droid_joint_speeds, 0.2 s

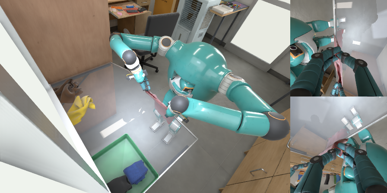R joints 92 73 -45 123 122 -85 -150, 357 -113 943, -30 40 -87, -73 -68 -6, 0, tips 0 -3 145, 12 5 148, -12 2 146. L joints 134 67 -96 112 -44 77 59, 370 92 943, -41 -19 -89, 91 -12 -39, 0, tips 0 3 145, 12 -2 146, -12 -5 147. Torso joints 378. Base. Camera 814 228 1574, -50 -38 -78, -71 69 12

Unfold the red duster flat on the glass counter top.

[-0.12, -0.06, -0.05, -0.33, -0.12, -0.02, -0.14, 1.00, 0.000, 0.000, 0.000, 0.000, 0.000, 0.000, 0.000, 0.000, 0.000, -0.16, -0.07, 0.01, -0.24, -0.13, -0.11, -0.19, 1.00, 0.000, 0.000, 0.000, 0.000, 0.000, 0.000, 0.000, 0.000, 0.000, 0.000, 0.000, 0.000, 0.00]
